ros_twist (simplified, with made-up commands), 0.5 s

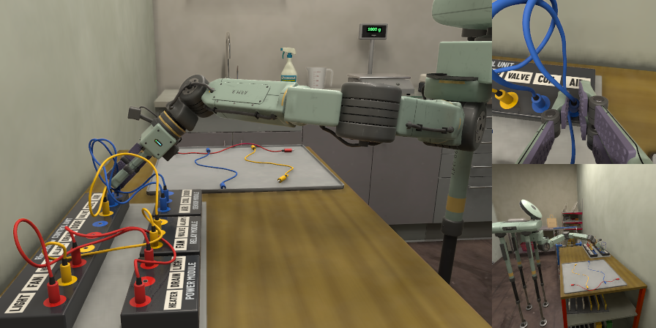R 955 -1 84, 72 8 -69, 11 -99 0, 12. Base. Camera 768 894 357, -9 -96 -27, -100 9 0

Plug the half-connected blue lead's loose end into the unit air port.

twist: {linear: {x: 0.008, y: 0.001, z: -0.028}, angular: {x: -0.01, y: 0.04, z: 0.00}}
gripper: {position: 0.003}
cmd_vel: {linear: {x: 0.000, y: 0.000}, angular: {z: 0.000}}
